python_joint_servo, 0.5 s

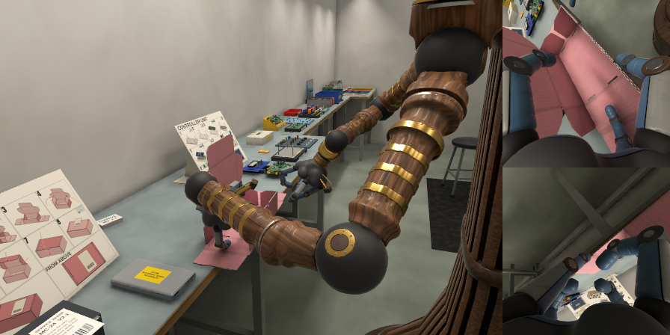R joints 61 63 -124 132 13 -76 79, 555 -135 818, 57 10 -82, 81 10 58, 15, tips 0 0 179, 34 0 132, 0 34 132, -34 0 132. L joints 78 52 -96 105 93 -65 23, 617 203 873, 15 -75 -64, -99 -11 -10, 148, tips 0 83 179, 84 0 179, 0 -84 179, -76 0 178. Torso joints 353. Base. Camera 98 1080 1362, 44 -85 -31, -89 -45 -4
right.servo_j([1.057, 1.101, -2.168, 2.298, 0.231, -1.325, 1.380])
right.gripper.move(0.015)
right.move_thumb(0.000, 0.000, 0.179)
right.move_index(0.034, 0.000, 0.132)
right.move_middle(0.000, 0.034, 0.132)
right.move_ring(-0.034, 0.000, 0.132)
left.servo_j([1.367, 0.899, -1.675, 1.827, 1.622, -1.140, 0.393])
left.gripper.move(0.148)
left.move_thumb(0.000, 0.083, 0.179)
left.move_index(0.084, 0.000, 0.179)
left.move_middle(0.000, -0.084, 0.179)
left.move_ring(-0.076, 0.000, 0.178)
torso.move(0.353)
base.move(0.000, 0.000, 0.000)

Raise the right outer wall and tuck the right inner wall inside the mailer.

right.servo_j([1.009, 1.030, -2.184, 2.181, 0.094, -1.296, 1.404])
right.move_thumb(0.000, -0.001, 0.178)
right.move_index(0.035, 0.000, 0.133)
right.move_middle(0.000, 0.035, 0.132)
right.move_ring(-0.035, 0.000, 0.133)
left.servo_j([1.370, 0.881, -1.679, 1.803, 1.635, -1.141, 0.358])
left.gripper.move(0.133)
left.move_thumb(0.000, 0.081, 0.180)
left.move_middle(0.001, -0.082, 0.179)
left.move_ring(-0.129, 0.004, 0.164)
torso.move(0.351)
